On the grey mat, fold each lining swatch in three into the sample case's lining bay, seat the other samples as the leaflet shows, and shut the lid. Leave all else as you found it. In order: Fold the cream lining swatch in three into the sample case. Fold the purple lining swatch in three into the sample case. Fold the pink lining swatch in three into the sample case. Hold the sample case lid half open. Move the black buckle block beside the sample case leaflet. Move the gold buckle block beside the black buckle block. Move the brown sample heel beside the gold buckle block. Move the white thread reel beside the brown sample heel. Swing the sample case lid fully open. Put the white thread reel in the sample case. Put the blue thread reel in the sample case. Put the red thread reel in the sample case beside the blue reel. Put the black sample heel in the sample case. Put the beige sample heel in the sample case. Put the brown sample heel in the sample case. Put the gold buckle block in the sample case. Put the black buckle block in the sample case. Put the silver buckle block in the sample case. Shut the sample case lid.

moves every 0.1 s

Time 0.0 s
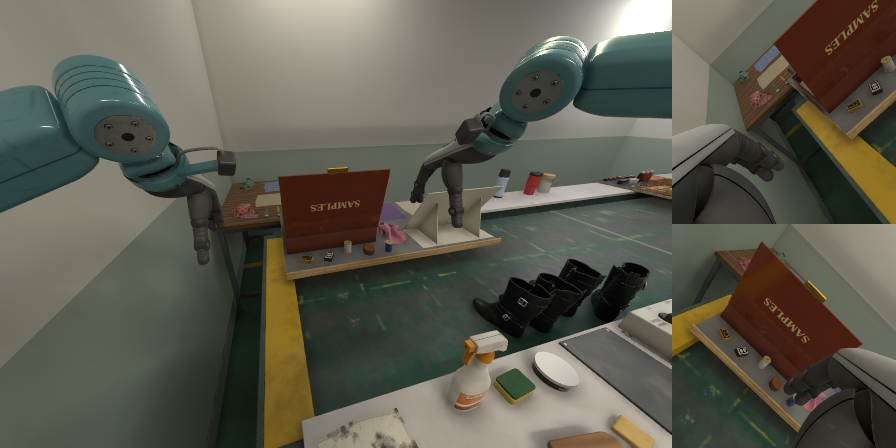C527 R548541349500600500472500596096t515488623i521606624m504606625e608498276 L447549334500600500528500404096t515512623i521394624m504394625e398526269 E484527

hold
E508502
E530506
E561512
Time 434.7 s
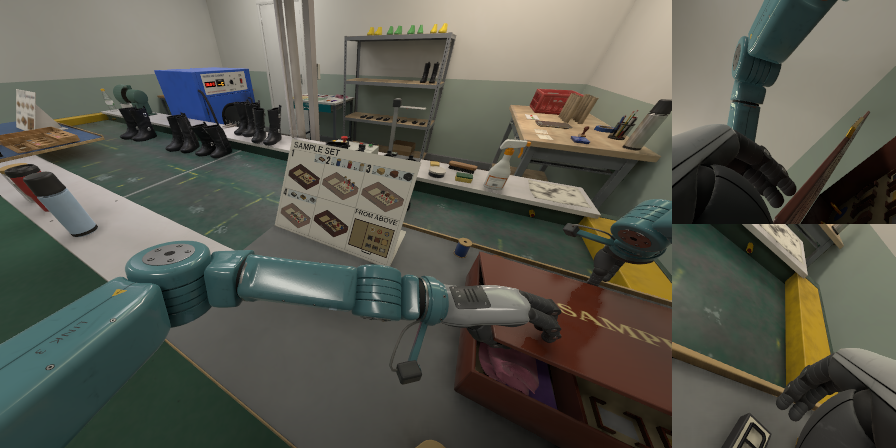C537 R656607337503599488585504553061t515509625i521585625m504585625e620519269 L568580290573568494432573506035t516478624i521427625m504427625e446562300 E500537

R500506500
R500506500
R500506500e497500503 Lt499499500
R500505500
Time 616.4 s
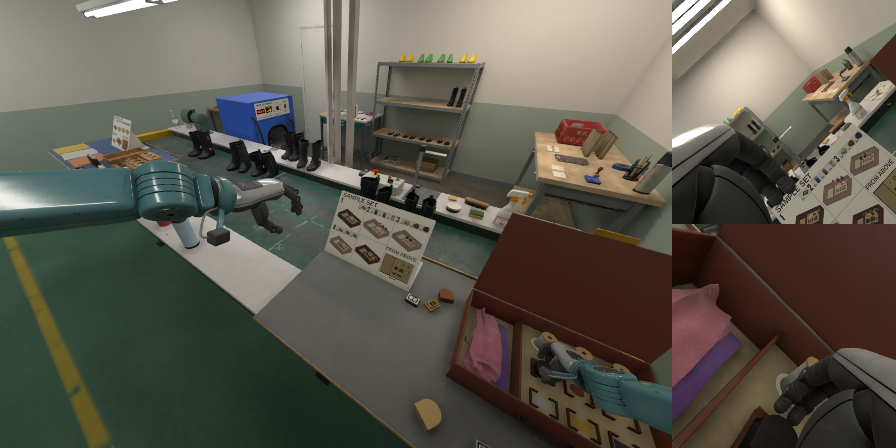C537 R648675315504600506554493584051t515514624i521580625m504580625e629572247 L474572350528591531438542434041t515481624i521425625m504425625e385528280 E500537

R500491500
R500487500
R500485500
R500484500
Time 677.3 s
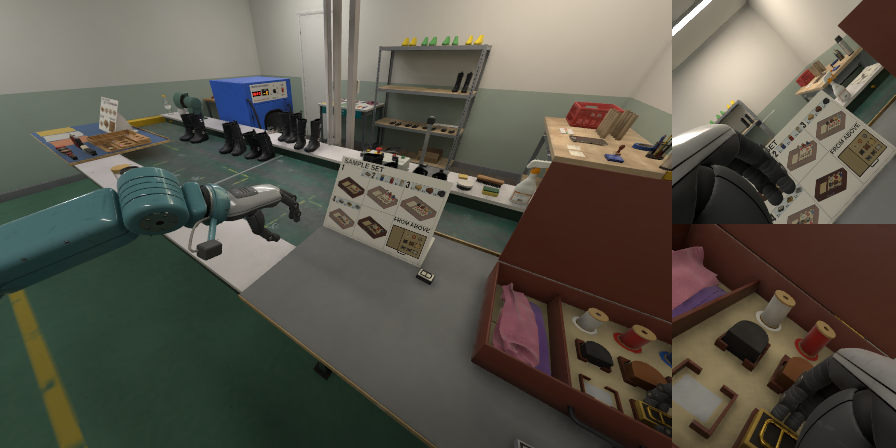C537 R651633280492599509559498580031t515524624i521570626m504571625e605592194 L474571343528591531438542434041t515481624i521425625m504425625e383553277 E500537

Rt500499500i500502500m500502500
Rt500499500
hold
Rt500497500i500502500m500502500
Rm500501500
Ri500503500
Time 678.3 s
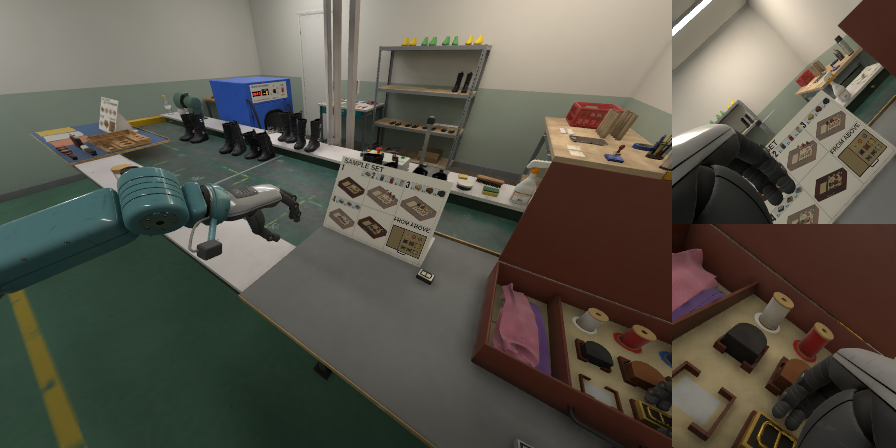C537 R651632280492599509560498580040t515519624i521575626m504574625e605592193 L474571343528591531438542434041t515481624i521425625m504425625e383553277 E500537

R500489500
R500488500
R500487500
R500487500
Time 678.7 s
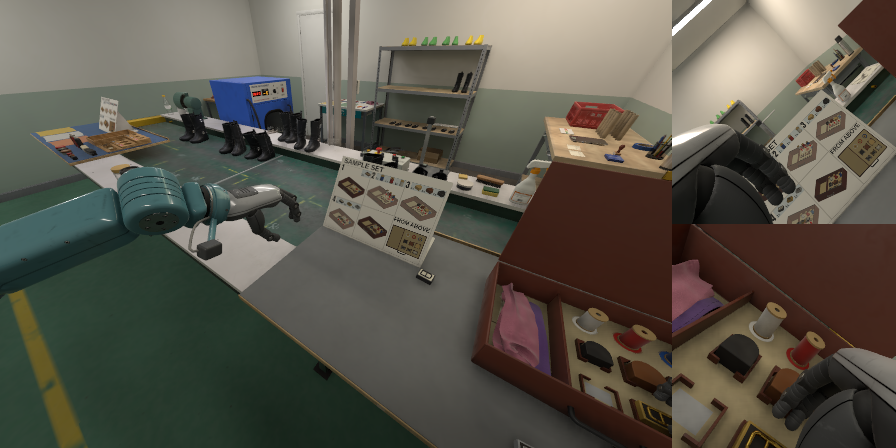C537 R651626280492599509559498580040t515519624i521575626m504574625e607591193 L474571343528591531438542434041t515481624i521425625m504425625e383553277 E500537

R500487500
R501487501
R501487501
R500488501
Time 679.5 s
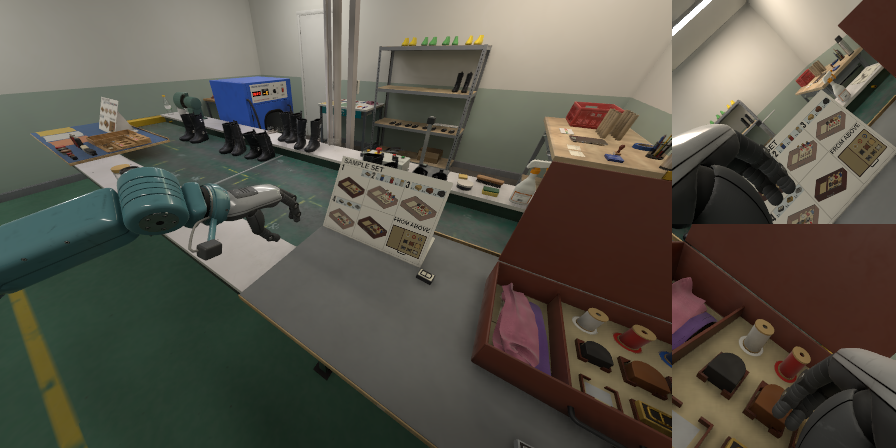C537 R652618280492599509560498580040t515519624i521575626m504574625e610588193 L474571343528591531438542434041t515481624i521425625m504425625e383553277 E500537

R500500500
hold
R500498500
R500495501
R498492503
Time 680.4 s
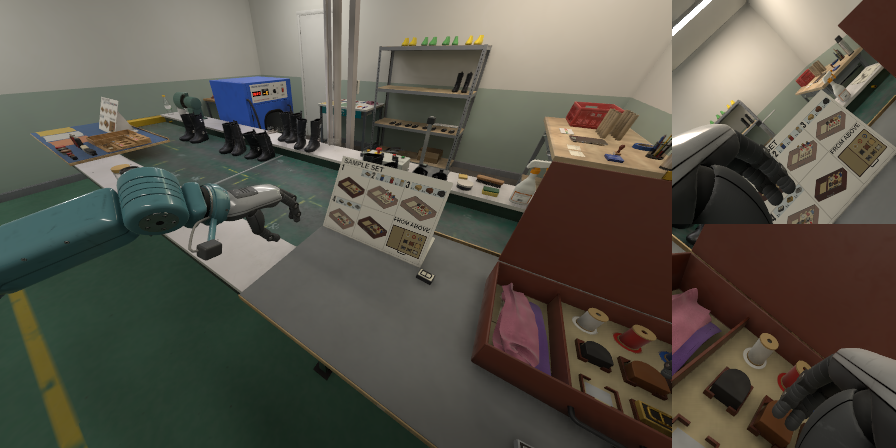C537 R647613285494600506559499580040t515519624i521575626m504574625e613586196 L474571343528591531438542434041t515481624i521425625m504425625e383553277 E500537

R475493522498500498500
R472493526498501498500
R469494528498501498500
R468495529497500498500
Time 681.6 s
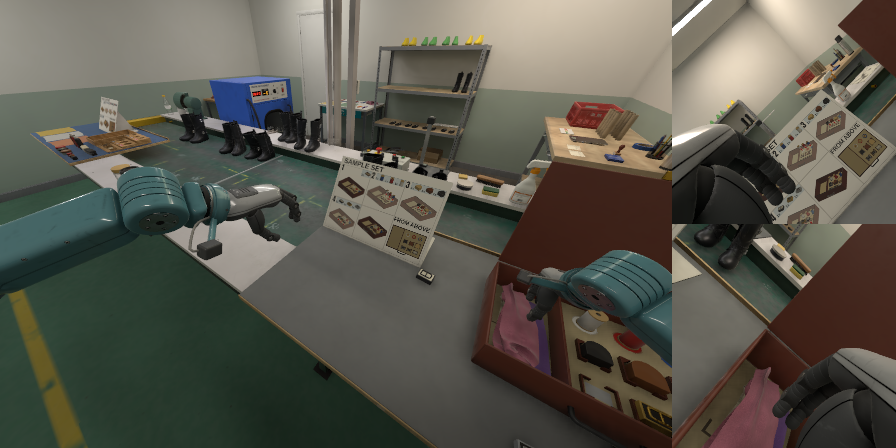C537 R608610324500600499562501579042t515518624i521576626m504576625e627579239 L474571343528591531438542434041t515481624i521425625m504425625e383553277 E500537

R468502540501500501500
R469502540t500499500
R470502539500500500500
R472502536t500499500m500501500
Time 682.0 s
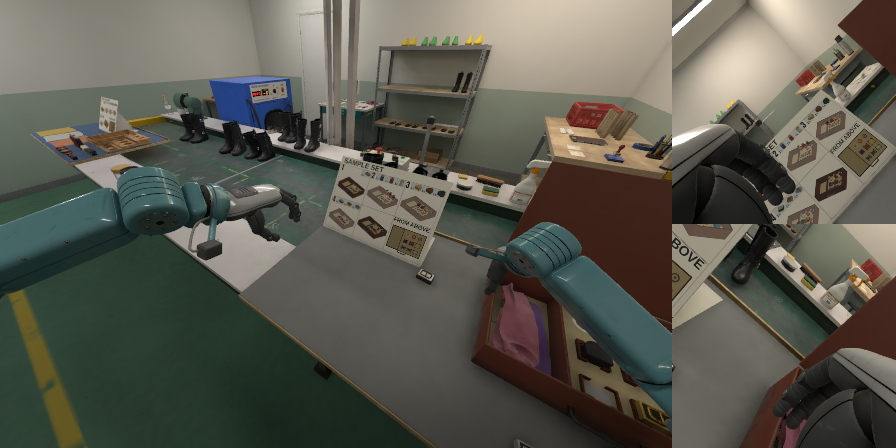C537 R595611341500600499562501578044t515517624i521576626m504576626e615587259 L474571343528591531438542434041t515481624i521425625m504425625e383553277 E500537

R474503533501501500500
R478504530t500499500i500501500
R481504526
R484504522
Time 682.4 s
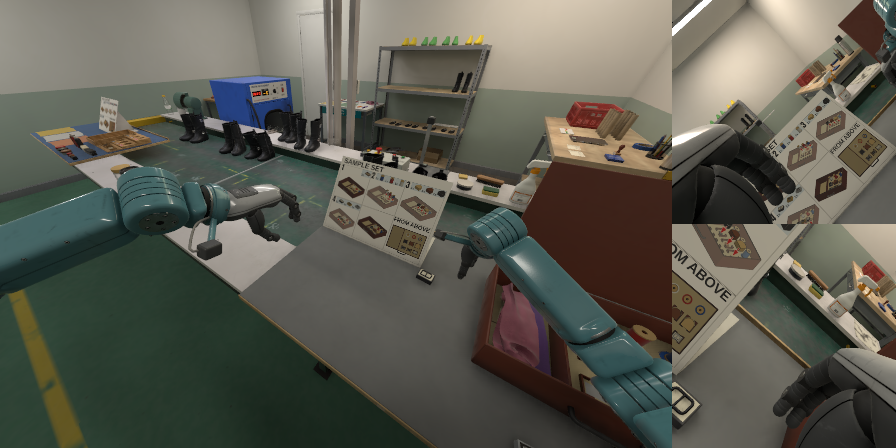C537 R585613353500600499563501578045t515517624i521577626m504577626e604589272 L474571343528591531438542434041t515481624i521425625m504425625e383553277 E500537

R486505519
R487506518
R488507516
R489509515
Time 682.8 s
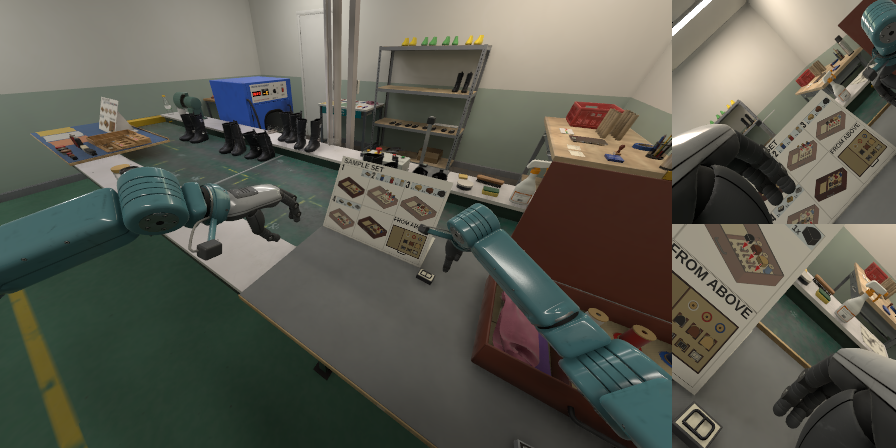C537 R580615361500600500563500578045t515517624i521577626m504577626e597588278 L474571343528591531438542434041t515481624i521425625m504425625e383553277 E500537

R491510513
R492511512
R493512511500501500500
R493512510
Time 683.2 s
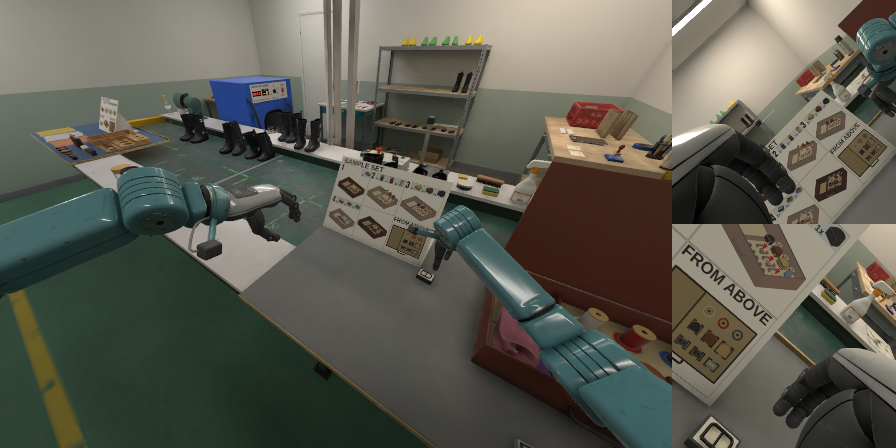C537 R577620366499600499563501577045t515517624i521577626m504577626e592589281 L474571343528591531438542434041t515481624i521425625m504425625e383553277 E500537

R494511509
R495511507
R496511506
R497510505
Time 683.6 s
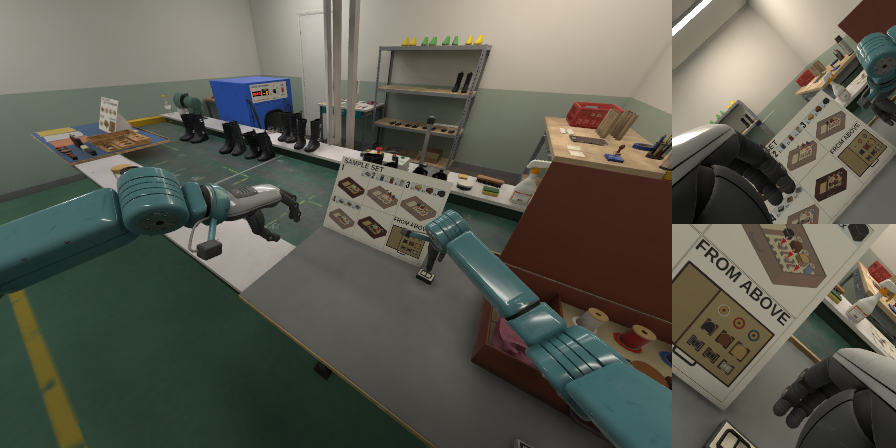C537 R575625369500600499563501577045t515517624i521577626m504577626e588589283 L474571343528591531438542434041t515481624i521425625m504425625e383553277 E500537

R498509505
R498507503
hold
hold
R500500500
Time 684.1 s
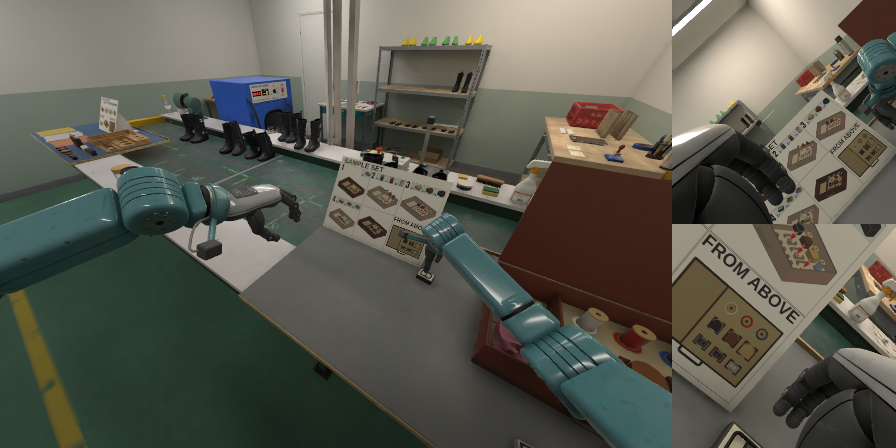C537 R574627370500600500563501577045t515517624i521577626m504577626e586589283 L474571343528591531438542434041t515481624i521425625m504425625e383553277 E500537

hold
R500501501
R500503501
R500505501
R500506501
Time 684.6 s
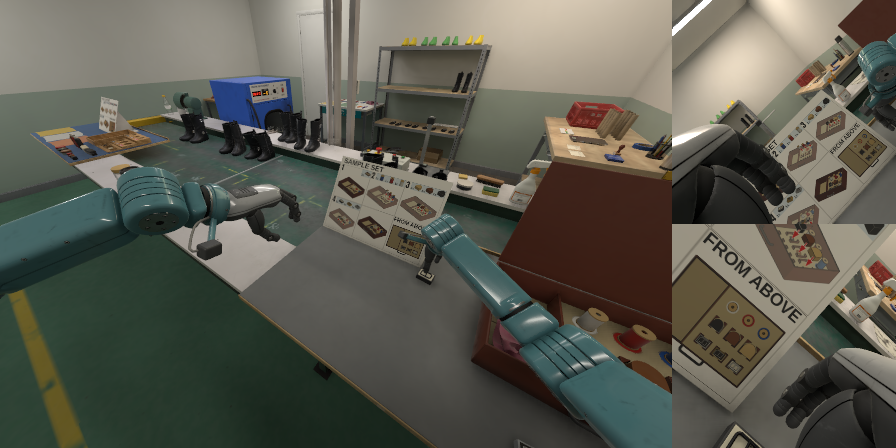C537 R574629370499600500563501577045t515517624i521577626m504577626e586589283 L474571343528591531438542434041t515481624i521425625m504425625e383553277 E500537

R500506501
R500506501
R500506501
R500506501
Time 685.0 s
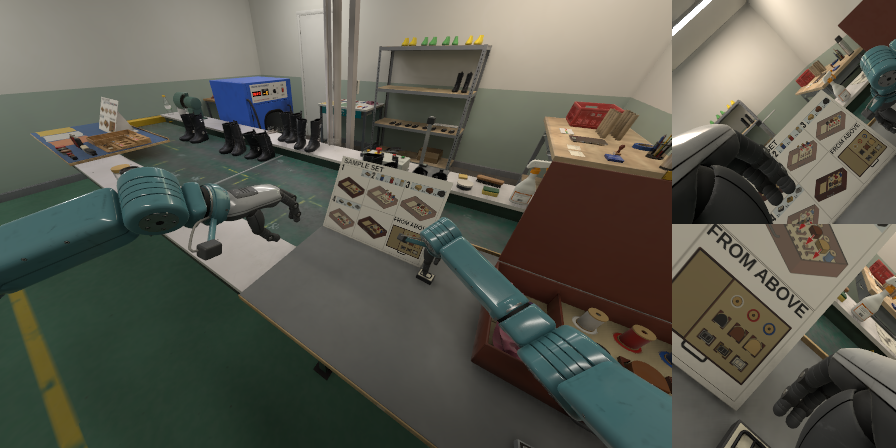C537 R574631371499600500563501577045t515517624i521577626m504577626e585590283 L474571343528591531438542434041t515481624i521425625m504425625e383553277 E500537

R499505501
R499505501
R500506501
R500506500
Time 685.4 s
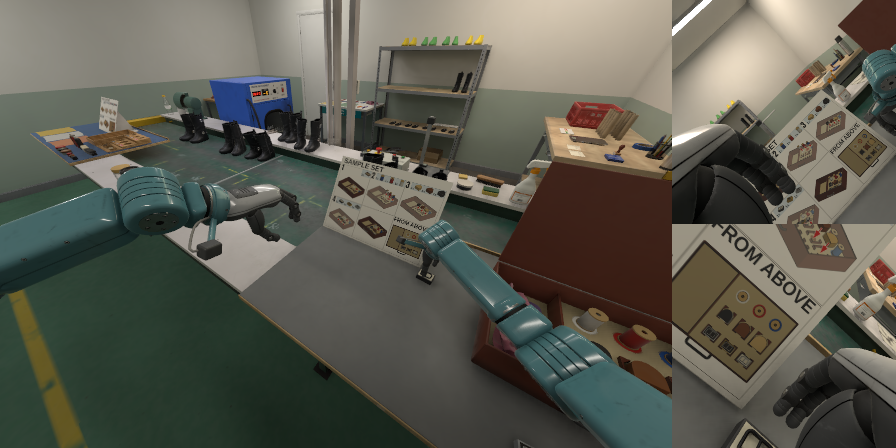C537 R574634371499600500563501577045t515517624i521577626m504577626e585590283 L474571343528591531438542434041t515481624i521425625m504425625e383553277 E500537

R500506500
R500506500
R500506501501501499500
R500506500
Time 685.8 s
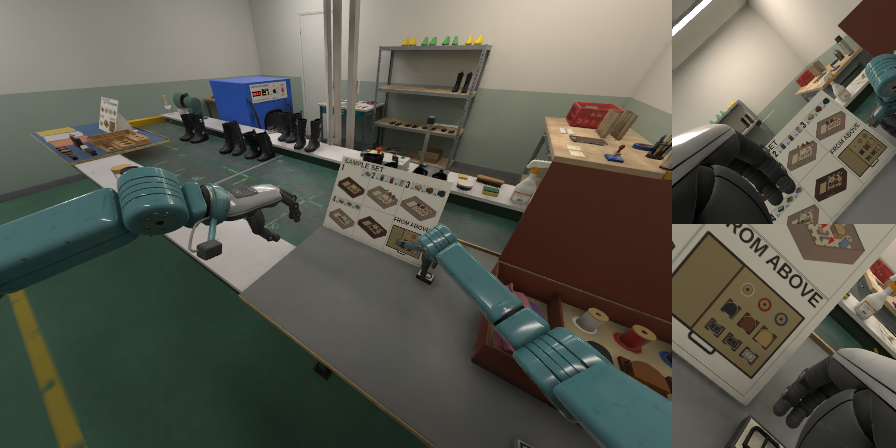C537 R574636371500600500564500577045t515517624i521577626m504577626e584591283 L474571343528591531438542434041t515481624i521425625m504425625e383553277 E500537

R500506500500500500500i500499500
R500505500
R500505500
R500506500
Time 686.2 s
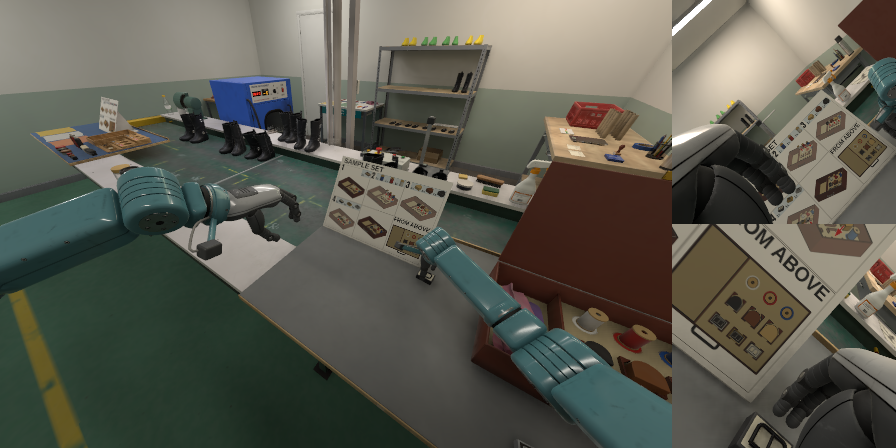C537 R574639371500600500564500577045t515517624i521576626m504577626e583591283 L474571343528591531438542434041t515481624i521425625m504425625e383553277 E500537

R500506500t500501500
R500506500
R500505500
R500504501
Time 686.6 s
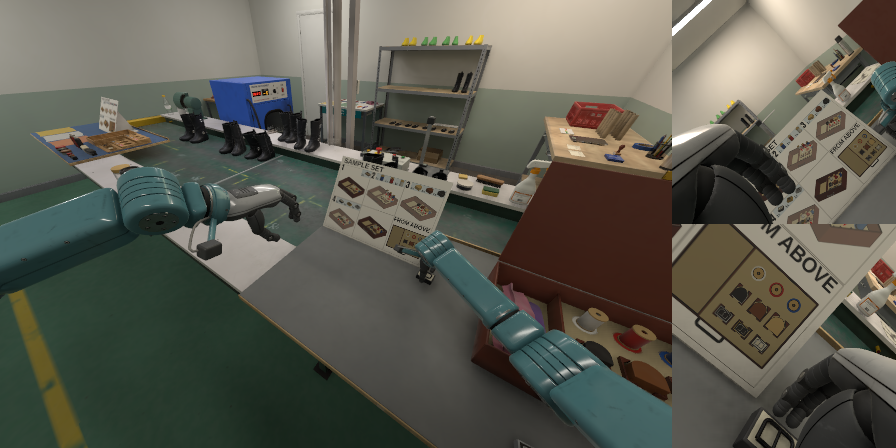C537 R574641371500600500564500577044t515517624i521576626m504577626e583592282 L474571343528591531438542434041t515481624i521425625m504425625e383553277 E500537

hold
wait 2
Rt500501500i500498500m500499500
Rt500507499i500495499m500497499
Rt500502500i500498500m500499500
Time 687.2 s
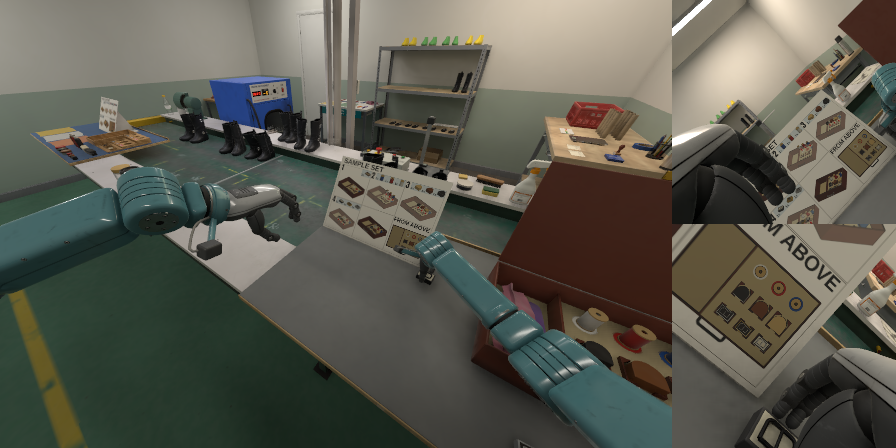C537 R574642372500600500564500577039t515521624i521573625m504575625e582592283 L474571343528591531438542434041t515481624i521425625m504425625e383553277 E500537

Rt500507499i500495499m500497499
Rt500500501i500499500m500498500
Rt500501500i500498500m500499500
Rt500506499i500495499m500498500
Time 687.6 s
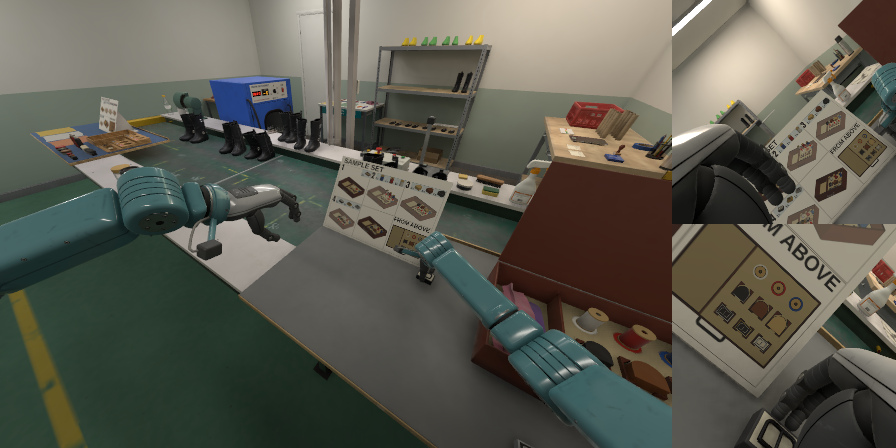C537 R574642372500600500564500577035t515522624i521571625m504574625e582592283 L474571343528591531438542434041t515481624i521425625m504425625e383553277 E500537

Rt501513497i500491498m500495499
Rt501514497i500490498
Rt501513497i500490498m500496499
Rt501513497
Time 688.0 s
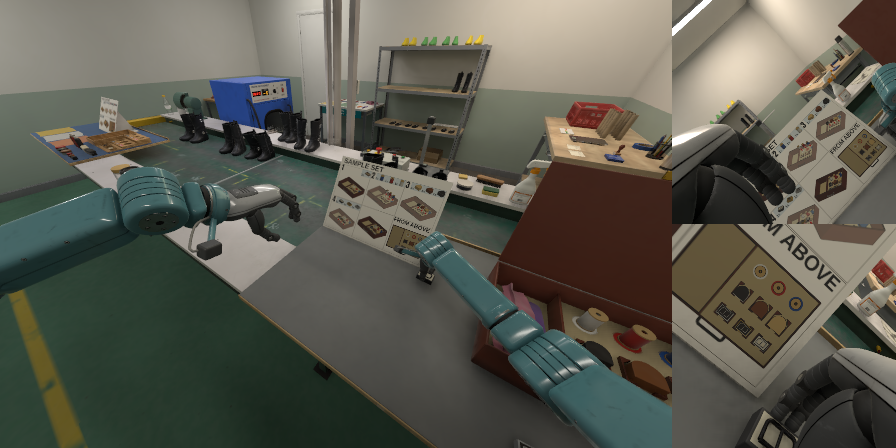C537 R574642372500600500564500577031t515525624i521570625m504571625e582592283 L474571343528591531438542434041t515481624i521425625m504425625e383553277 E500537

Ri499490498m500496499
Rt502514497
hold
hold
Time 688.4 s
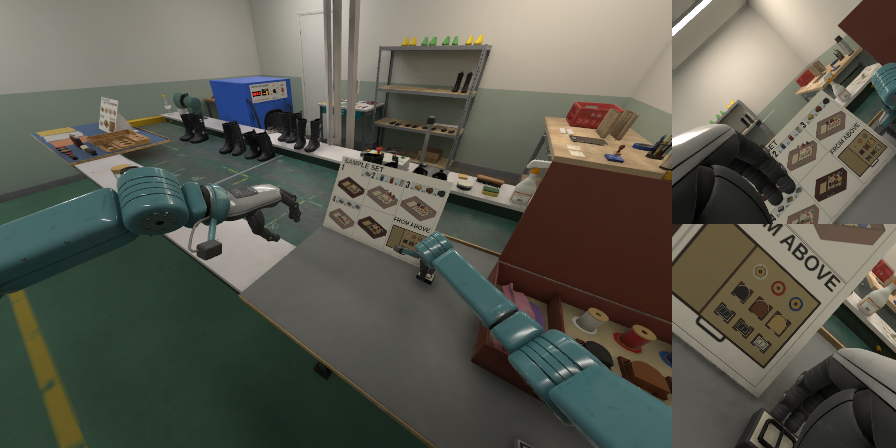C537 R574642372500600500564500577030t515525624i521570625m504571625e582592283 L474571343528591531438542434041t515481624i521425625m504425625e383553277 E500537

hold
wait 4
R500495499e504497501
R500490499
R500487500
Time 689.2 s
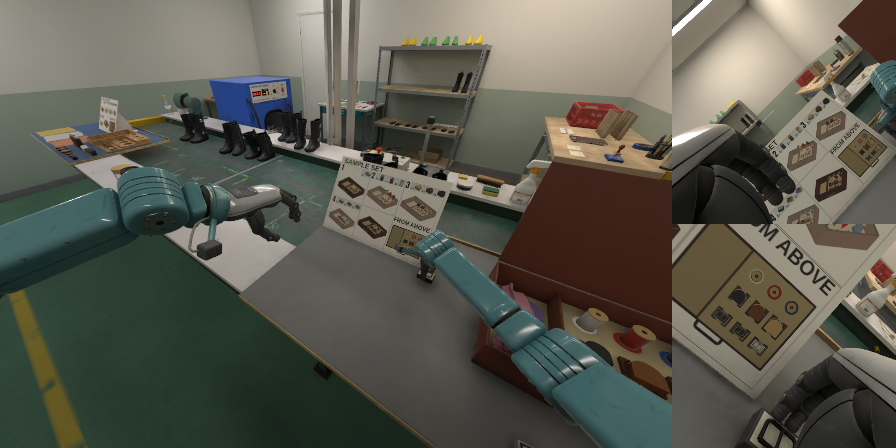C537 R574640371500600500564500577030t515525624i521570625m504571625e584591283 L474571343528591531438542434041t515481624i521425625m504425625e383553277 E500537

R500487499
R500486499
R499485499
R499484498
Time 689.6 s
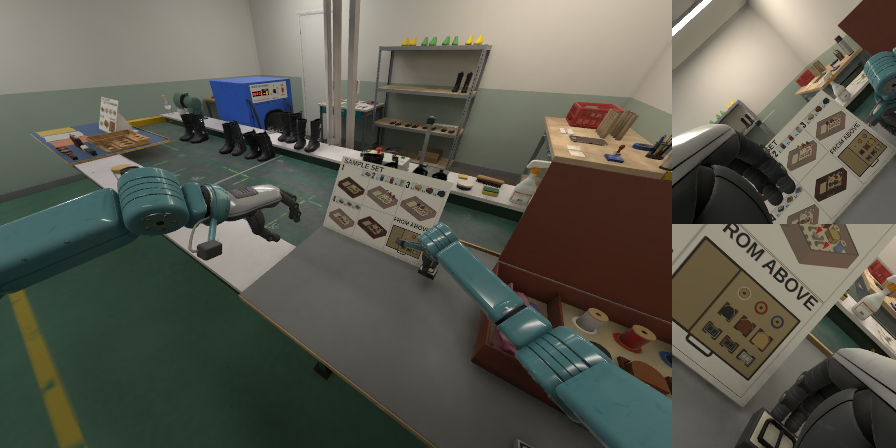C537 R574634371500600500564500577030t515525624i521570625m504571625e585590283 L474571343528591531438542434041t515481624i521425625m504425625e383553277 E500537

R500484498
R500484498
R500484497
R501483494
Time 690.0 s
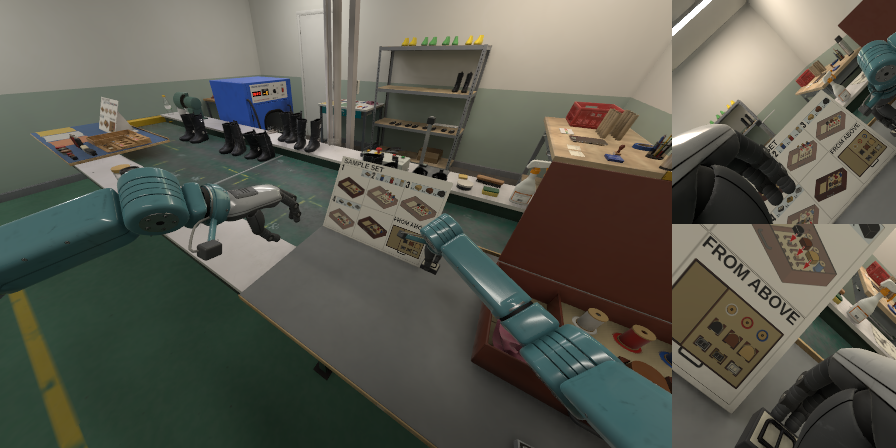C537 R573627370500600500564500577030t515525624i521570625m504571625e586589283 L474571343528591531438542434041t515481624i521425625m504425625e383553277 E500537

R503483490
R506482485
R509481482
R511481478
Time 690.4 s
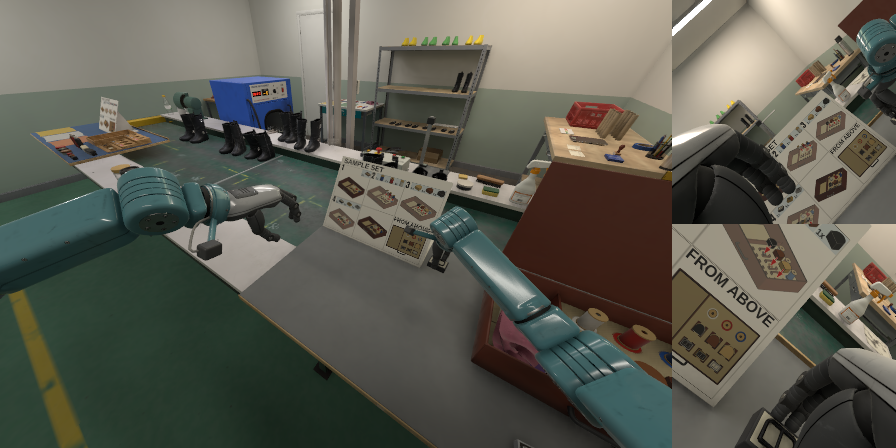C537 R576619364500600501564499577030t515525624i521570625m504571625e592589281 L474571343528591531438542434041t515481624i521425625m504425625e383553277 E500537

R513482474e523499486
R516484471
R518486471
R519490471
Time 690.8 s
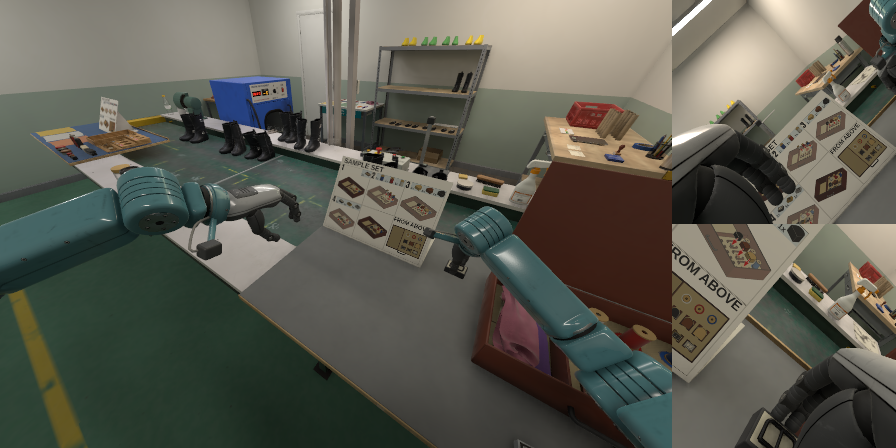C537 R582611352500600501564499577030t515525624i521570625m504571625e602589273 L474571343528591531438542434041t515481624i521425625m504425625e383553277 E500537

R520494471
R522497470
R524498470499499500500
R527499468499498500500
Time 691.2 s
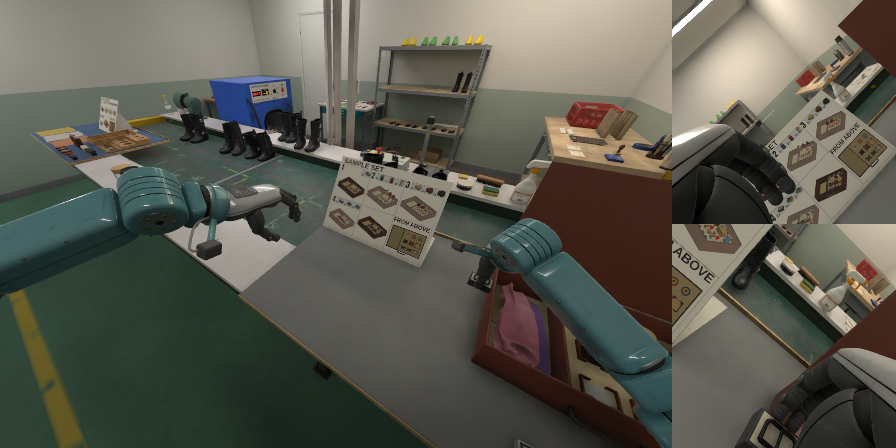C537 R592610339500600501563500577030t515525624i521570625m504571625e612589261 L474571343528591531438542434041t515481624i521425625m504425625e383553277 E500537

R530499466
R533499463500499500500e532481454
R535499463500499500500
R535499463499499500500e524476449
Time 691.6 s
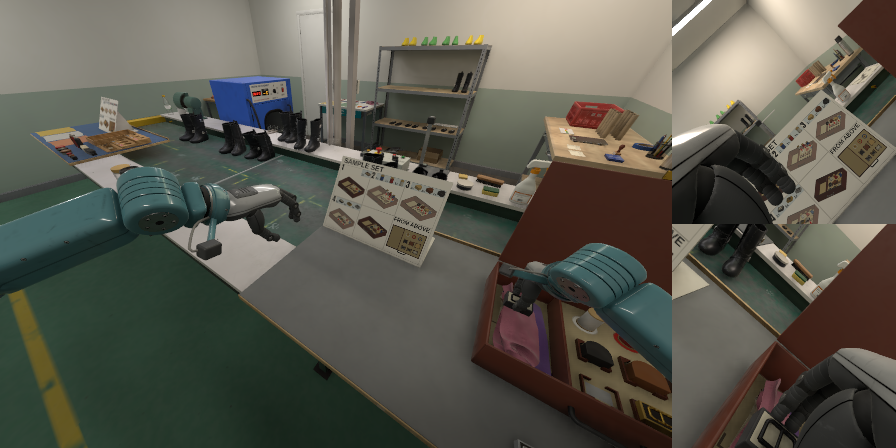C537 R606609324500600501562499579030t515525624i521570625m504571625e625581242 L474571343528591531438542434041t515481624i521425625m504425625e383553277 E500537

R534499465499498500500e509493449
R535500465e497506451
R535501466500499500500
R534500468
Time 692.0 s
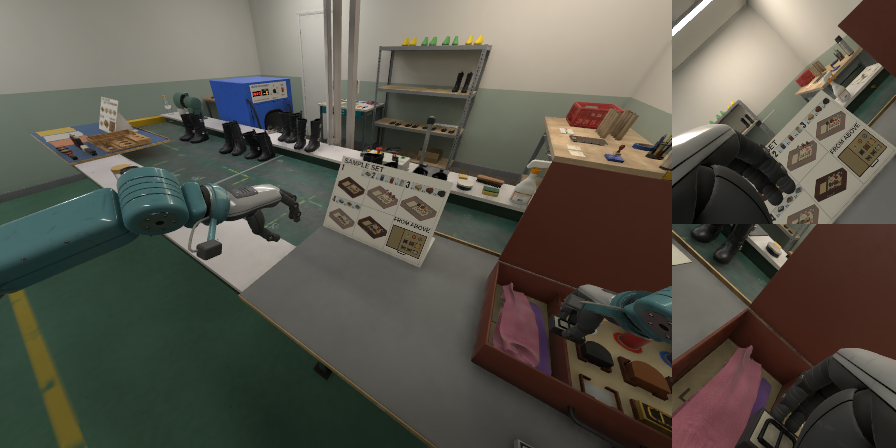C537 R621609309499600501559500581030t515525624i521570625m504571625e626581221 L474571343528591531438542434041t515481624i521425625m504425625e383553277 E500537

R533500471
R532500472499500499500
R532501472
R532502473
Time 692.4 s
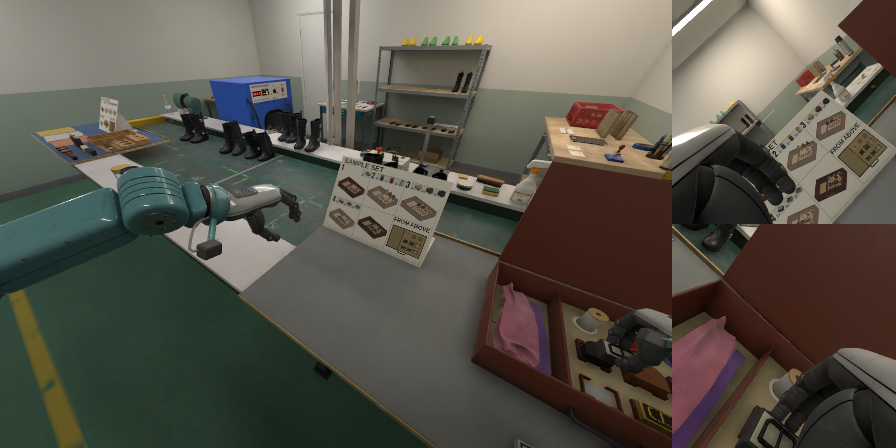C537 R635609296500600500559500581030t515525624i521570625m504571625e620584207 L474571343528591531438542434041t515481624i521425625m504425625e383553277 E500537

R531503473t500513497i500489497m501496499
R531504474
R530504475
R527504478
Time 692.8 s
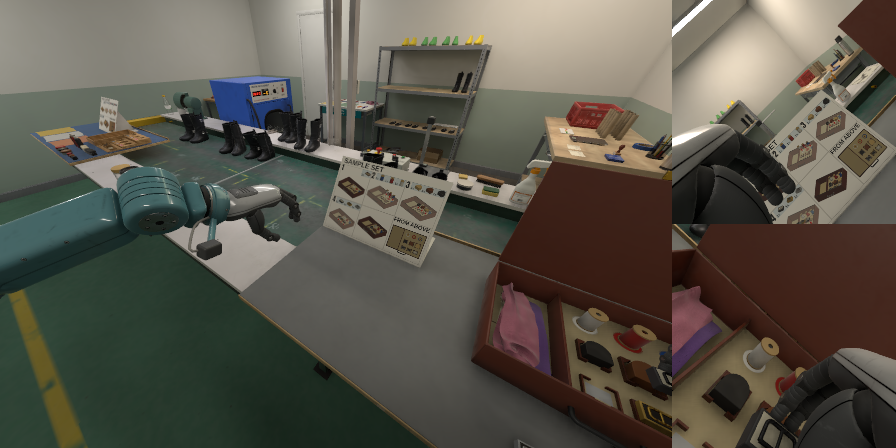C537 R648610285500600500559500581030t514525624i521569625m504571625e616585199 L474571343528591531438542434041t515481624i521425625m504425625e383553277 E500537

R525505479
R523505481e496496489
R521505483
R517505486t502514497
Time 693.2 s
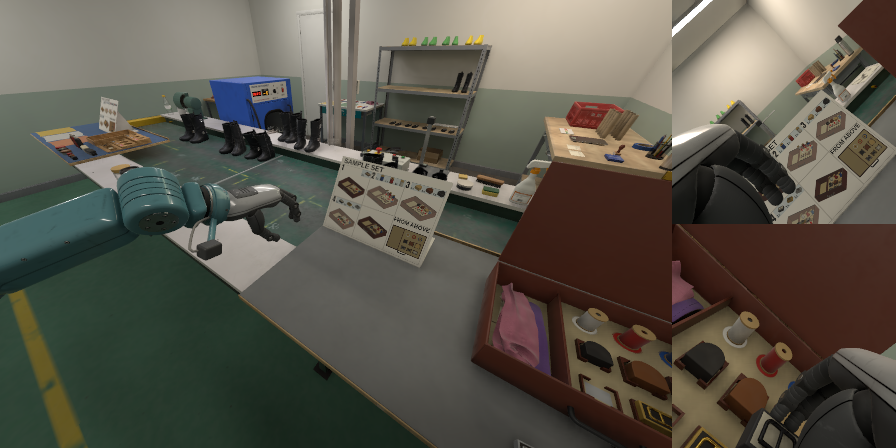C537 R658613277500600500559500581030t514525624i521569625m504571625e614584194 L474571343528591531438542434041t515481624i521425625m504425625e383553277 E500537

R514505489
R511505492
R508505493
R507505494
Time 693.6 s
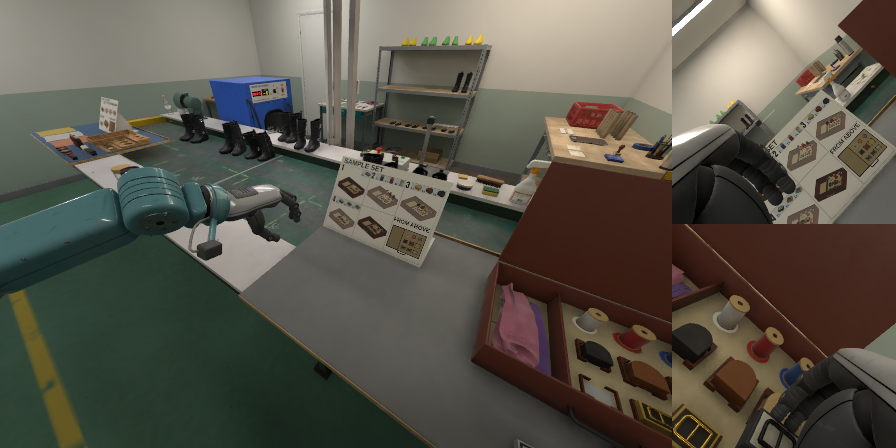C537 R663615273500600500559500581030t514525624i521569625m504571625e613584193 L474571343528591531438542434041t515481624i521425625m504425625e383553277 E500537

R506506495
R506506496
R505507496t503514497
R504507497
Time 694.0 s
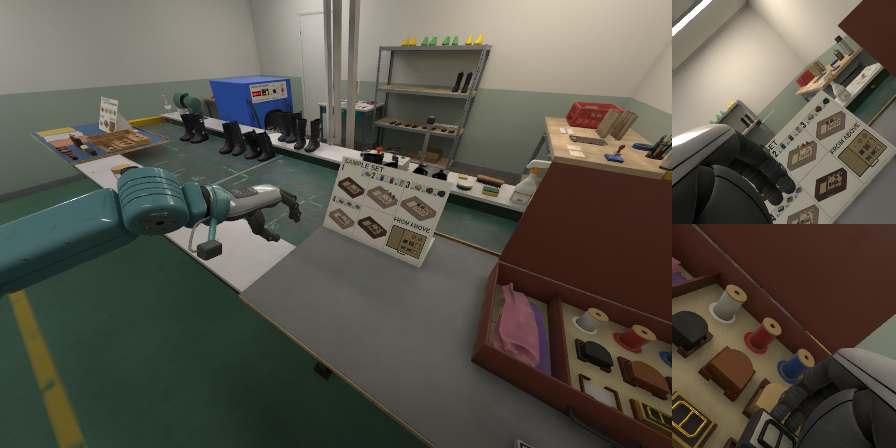C537 R666618271500600500559500581030t515525624i521569625m504571625e612584193 L474571343528591531438542434041t515481624i521425625m504425625e383553277 E500537

R504506497
R503506498
R502506498
R502506499
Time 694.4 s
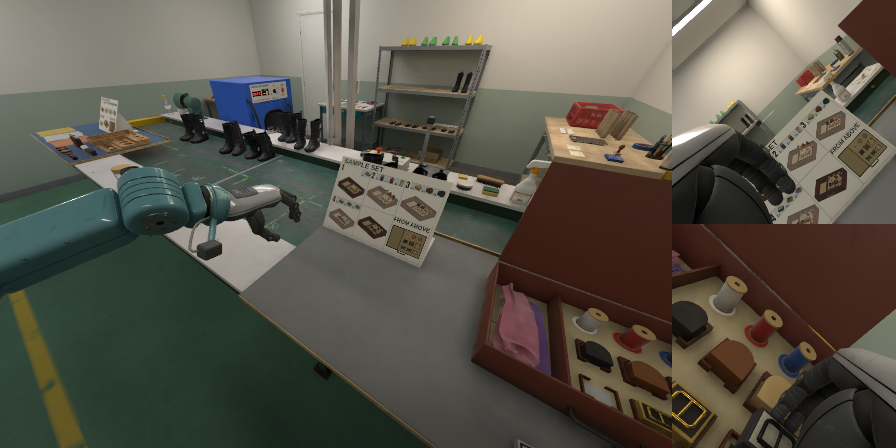C537 R667621270500600500559500581030t516524624i521569625m504571625e612585193 L474571343528591531438542434041t515481624i521425625m504425625e383553277 E500537

R501506499
R501506499
R500505500
R500503500
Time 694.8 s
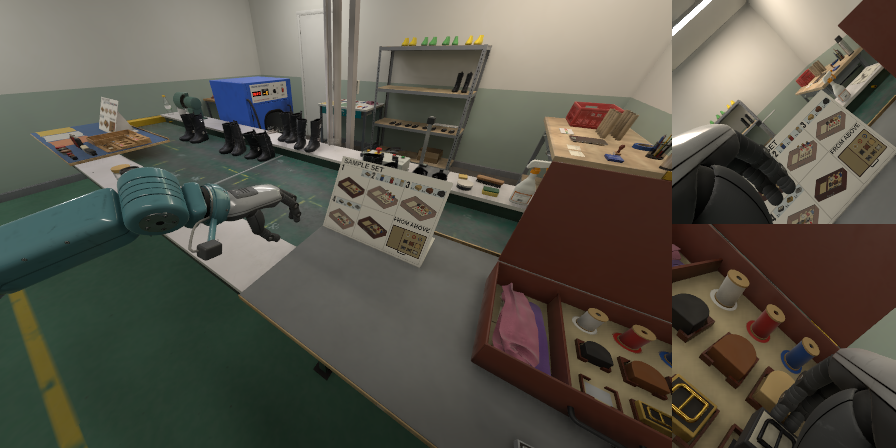C537 R667623269500600500559500581030t516524624i521569625m504571625e611586193 L474571343528591531438542434041t515481624i521425625m504425625e383553277 E500537

hold
hold
hold
R500501500
R500503499
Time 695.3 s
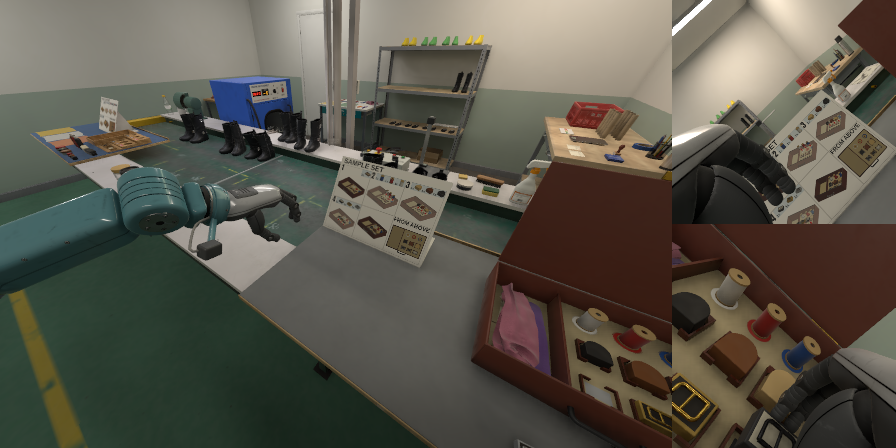C537 R667624269500600500559500581030t516524624i521569625m504571625e611586193 L474571343528591531438542434041t515481624i521425625m504425625e383553277 E500537

R500505499
R500506499
R500506499
R500506499
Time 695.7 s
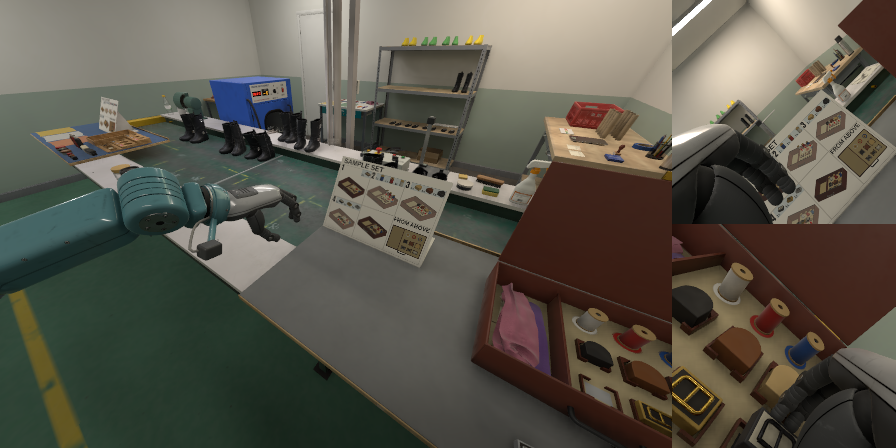C537 R668626269500600500559500581030t516524624i521569625m504571625e610586193 L474571343528591531438542434041t515481624i521425625m504425625e383553277 E500537

R500506500
R500505500
R500505500
R500506500
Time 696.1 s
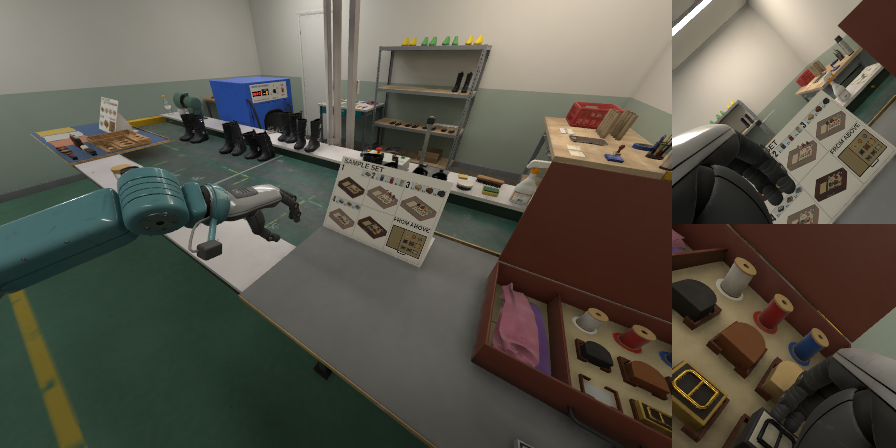C537 R668629269500600500559500581030t516524624i521569625m504571625e610587193 L474571343528591531438542434041t515481624i521425625m504425625e383553277 E500537

R500506500
R500505500
R500504500
R500504500
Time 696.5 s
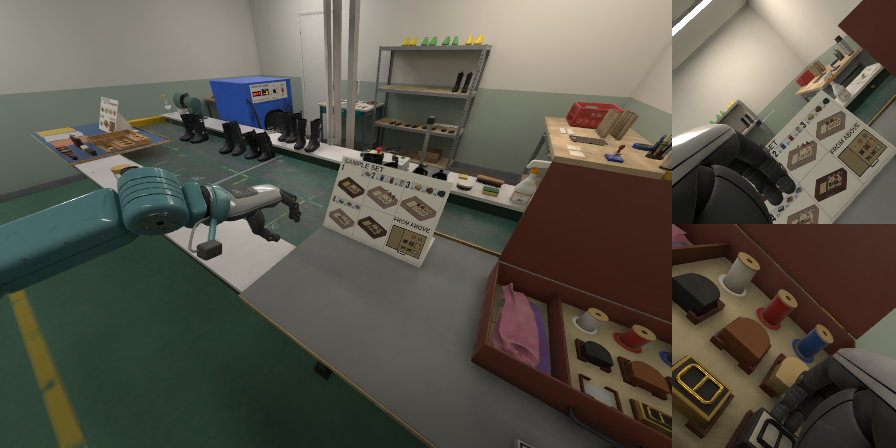C537 R668631269500600500559500581030t516524624i521569625m504571625e609588193 L474571343528591531438542434041t515481624i521425625m504425625e383553277 E500537

R500504500
R500504500
R499505500
R499506500
